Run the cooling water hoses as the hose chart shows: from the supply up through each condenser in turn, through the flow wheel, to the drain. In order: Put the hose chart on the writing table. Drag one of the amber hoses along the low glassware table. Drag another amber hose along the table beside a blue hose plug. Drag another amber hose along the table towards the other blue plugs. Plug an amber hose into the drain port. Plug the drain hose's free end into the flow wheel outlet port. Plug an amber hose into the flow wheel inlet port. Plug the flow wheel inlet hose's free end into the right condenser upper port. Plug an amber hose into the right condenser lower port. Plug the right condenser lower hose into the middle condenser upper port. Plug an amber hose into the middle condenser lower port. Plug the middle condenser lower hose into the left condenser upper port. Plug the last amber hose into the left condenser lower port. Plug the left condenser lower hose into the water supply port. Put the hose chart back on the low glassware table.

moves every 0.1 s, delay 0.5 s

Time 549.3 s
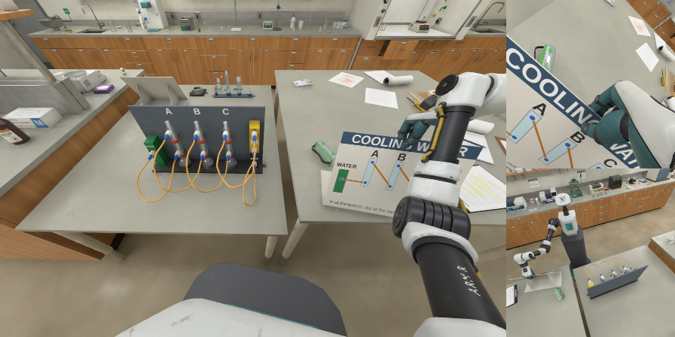C550 R627596357499599487507513599003t515539625i521557626m504558625r487554622l472556610e590587284 E512549

R496492487503500500500t503529485r501495498
R496490483504500500500
R496489479505500499500
R495488476505500499500
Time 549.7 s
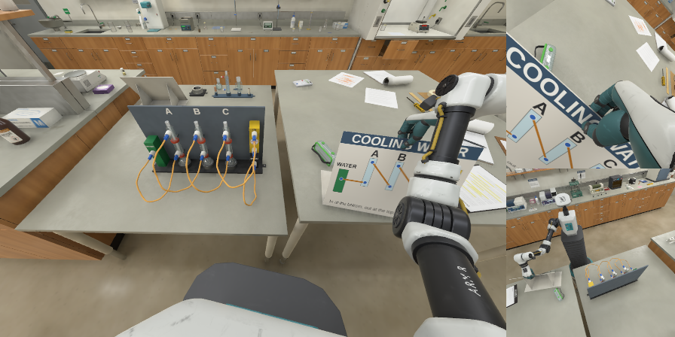C550 R627596356499599487507513599000t516542623i522555625m504554623r488552622l472555609e591588283 E512549

R494487471506500500500
R494486469507500500500
R494482473508500500500
R495479481509500500500i495481491
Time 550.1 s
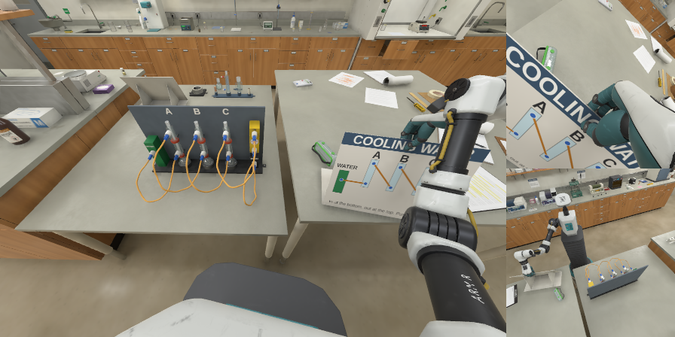C550 R626593350500600492507508599000t517542623i525555625m504554623r488552622l473554609e595592277 E512549

R496477490508500500500
R497479495507500500500
R497483499506500500500
R498486499505500500500
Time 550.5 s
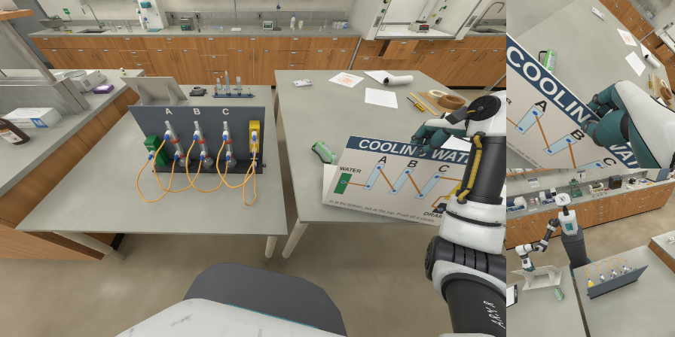C550 R624588339501600502507498600000t517542623i524555625m504554623r488552622l473553609e605596261 E512549

Rt501528485
hold
hold
R499497494
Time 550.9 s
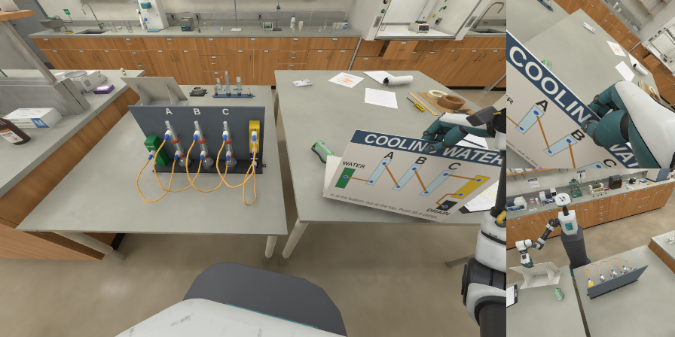C550 R623581337501599513507487599000t517542623i522555625m504554623r488551621l473553609e611593253 E512549

R499497487
R499496481
R498497479
R498497481
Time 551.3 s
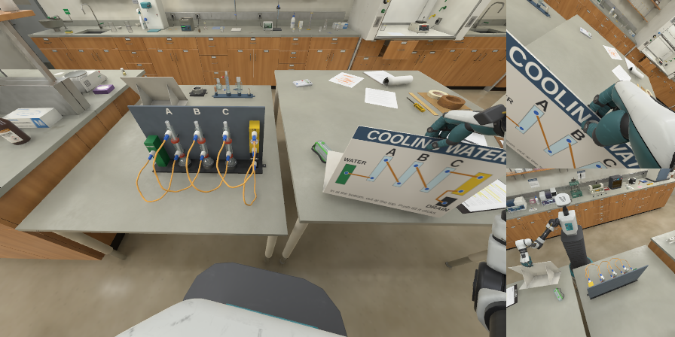C550 R623579337501599515507485599000t517542623i522555625m504554623r488551621l473553609e612592252 E512549

R498497486
R497497493
R497497499
Rt500527486i497480491m501494498r500495498
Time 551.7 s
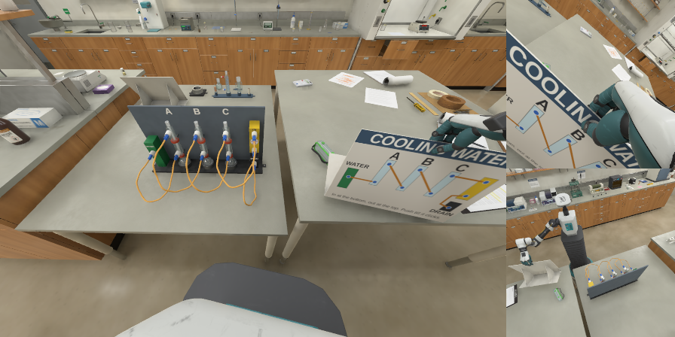C550 R623579329501599515507485599000t517542623i522555625m504554623r488551621l473553609e619586238 E512549

hold
hold
Ri495480490m500495497
hold
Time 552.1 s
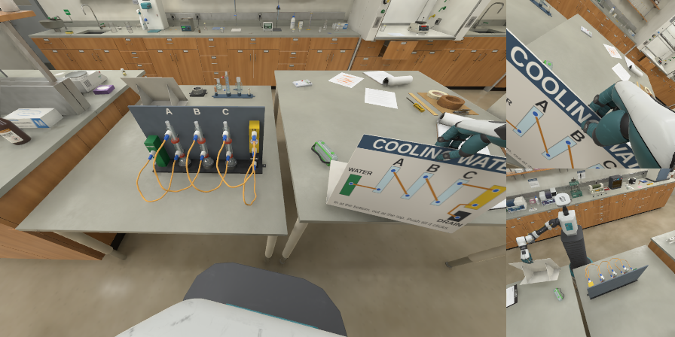C550 R623579327501599515507485599000t517542623i522555625m504554623r488551621l473553609e624578228 E512549

R498497501
hold
hold
R499497501
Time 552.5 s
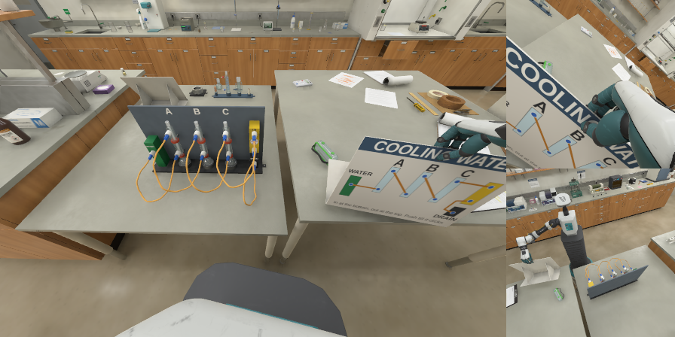C550 R623579327501599515507485599000t517541623i524554625m505553624r487551622l473553609e624578228 E512549

hold
hold
B498502500
B493508501
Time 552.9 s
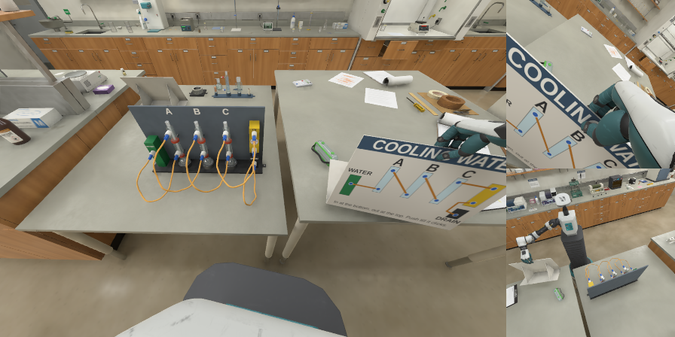C550 R623579327501599515507485599000t516542623i522554625m504553623r487550621l473553609e624579229 E512549

B485516503
R494495498501500499500 B477523504
R493494496 B470530505
B465535506
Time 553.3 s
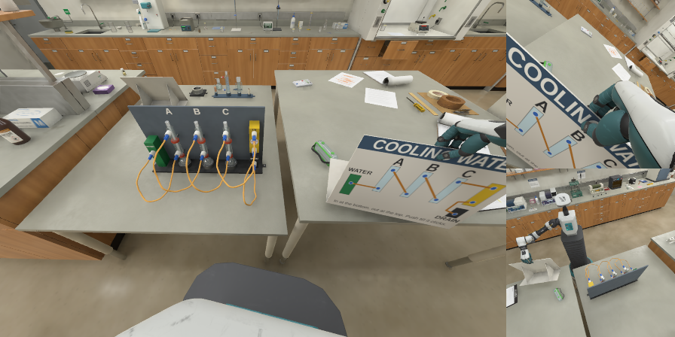C550 R623579327501599515507485599000t516542623i522554625m504553623r487550621l473553609e623579229 E512549

B462538506
B461540506
B463538506
B464536506
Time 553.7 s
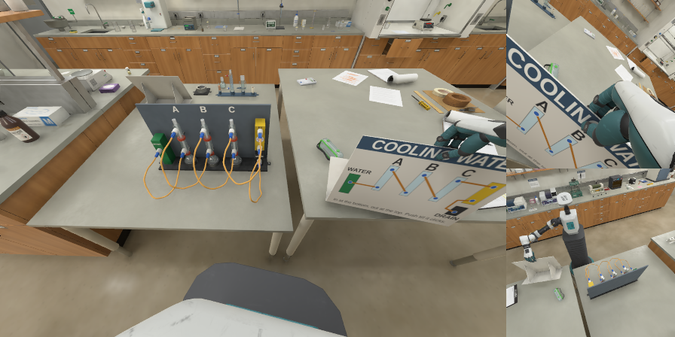C550 R622579326501599515507485599000t516542623i522554625m504553623r487550621l473553609e625578228 E511549

B469531506
B475525505
B483518503
B491510501
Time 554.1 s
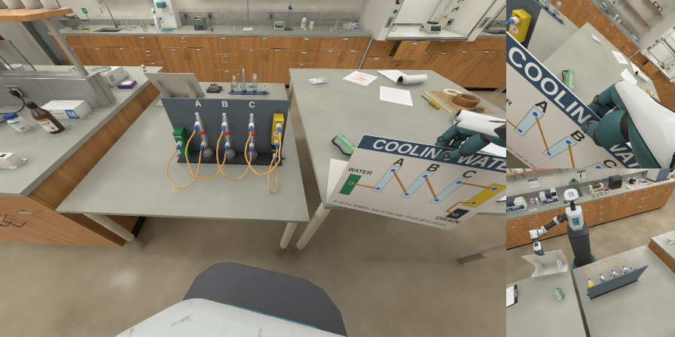C549 R623579327501599515507485599000t516542623i522554625m504553623r487550621l473553609e624578229 E512549

hold
Rt499527486r502495497
hold
hold
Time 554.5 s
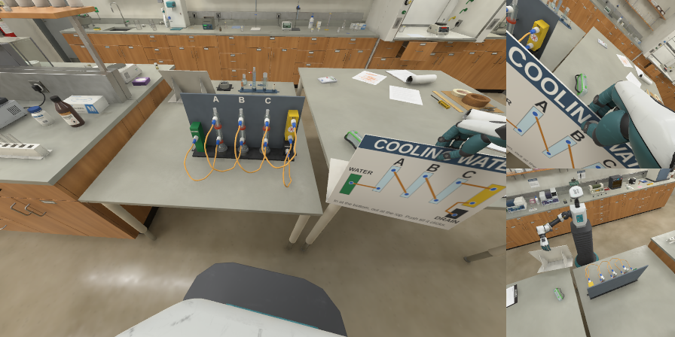C549 R624578327501599515507485599000t516542623i522554625m504553623r487550621l473553609e626578229 E512549

hold
hold
B500505501
B499515502
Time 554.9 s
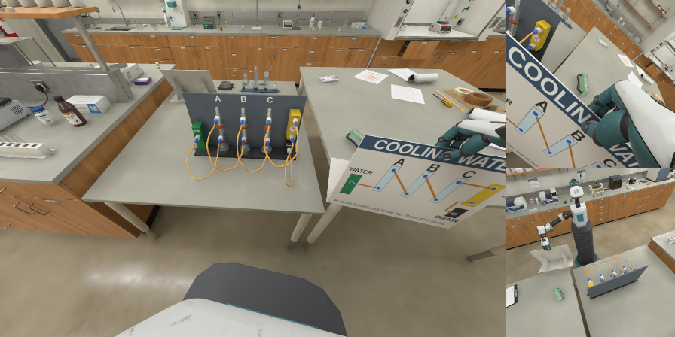C550 R624579327501599515507485599000t516542623i522554625m504553623r488550621l473553609e623578227 E511549

R498497502 B499525503
B499535504
R493495502i497479489r500496498 B498544506
B497551507
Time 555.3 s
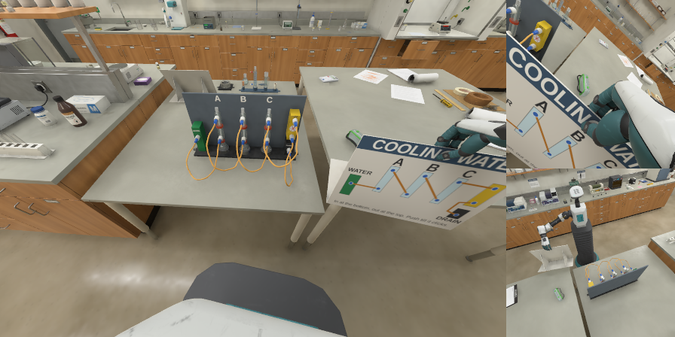C549 R623579327501599515507485599000t516542623i522554625m504553623r488550621l473553609e623578228 E511549

B497557508
B498561508
B497564508
B497565508
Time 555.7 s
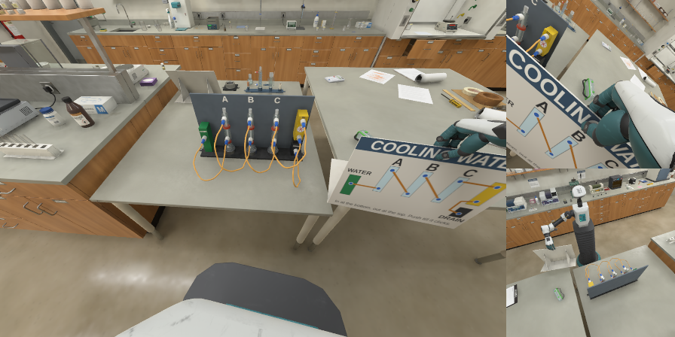C550 R622579327501599515507485599000t516541623i522554625m504553623r488550621l473553609e622579229 E511549

B497564509
B497562508
B497556507
B498552507
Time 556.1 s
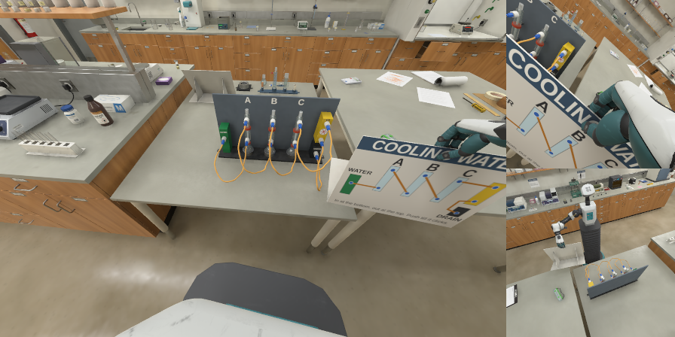C550 R623579327501599515507485599000t516541623i521554625m504553623r488550621l473553609e623578228 E511549

B498544506
B498536505
B499526503
B499515502
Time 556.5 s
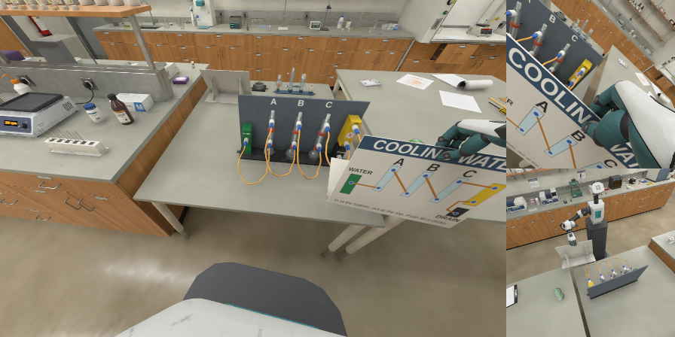C550 R624579327501599515507485599000t516541623i521554625m504553623r488550621l473553609e625578228 E512549

B500506501
B500507501
B501517502
B501528504
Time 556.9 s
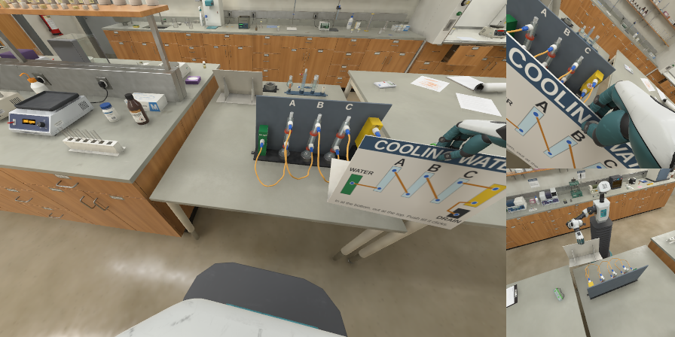C550 R625579327501599515507485599000t516541623i521554625m504553623r488551621l473553609e626578227 E512549

B501538505
B501548506
B502556507
B502561508
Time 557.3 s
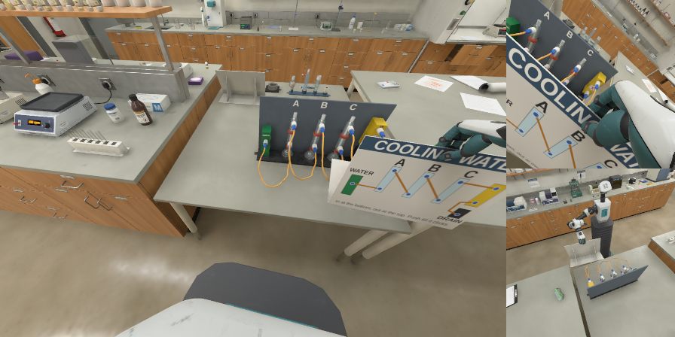C549 R623580327500599515507485599000t516541623i521554625m504553623r488550621l473553609e621578228 E511549

B502565509
Rt499527487m501494497 B502566509
B502566508
B502565508
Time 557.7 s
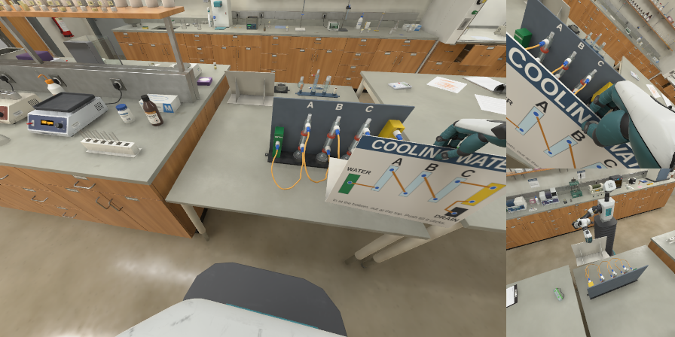C550 R622579327501599515507485599000t516541623i521554625m504553623r488551621l473553609e623579229 E511549

B502560508
Ri498480490m500496498 B502555508
B501547506
B501538505
